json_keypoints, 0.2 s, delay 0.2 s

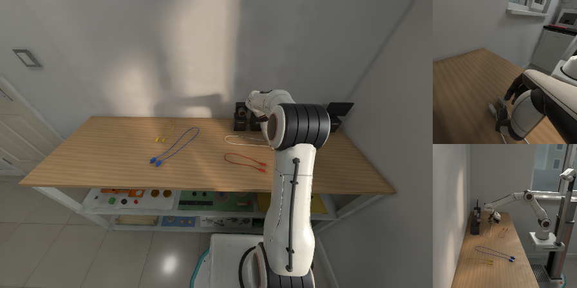R 611 -185 36, 24 -40 -89, -91 -41 -6, 12, tips 24 43 154, 25 91 156, 9 62 105, -14 57 94, -31 56 85. Base. Camera 23 159 614, 70 2 -71, 3 -100 0
{"arm": {"points": [582.7, -137.4, 142.5, 626.0, -178.1, 37.0, 596.5, -191.6, 35.1], "thumb": [24.2, 42.6, 154.2], "index": [24.9, 90.6, 156.2], "middle": [8.8, 62.1, 105.3], "ring": [-13.7, 57.2, 93.9], "little": [-30.6, 55.6, 84.9]}, "base": [0.0, 0.0, 0.000]}

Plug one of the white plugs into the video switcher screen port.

{"arm": {"points": [583.9, -137.8, 135.9, 626.5, -179.2, 30.4, 597.0, -191.8, 28.3], "thumb": [24.1, 43.2, 154.1], "index": [24.8, 90.3, 156.0], "middle": [8.6, 61.6, 104.7], "ring": [-13.7, 57.5, 93.1], "little": [-30.0, 55.5, 84.2]}, "base": [-0.1, 0.1, 0.000]}
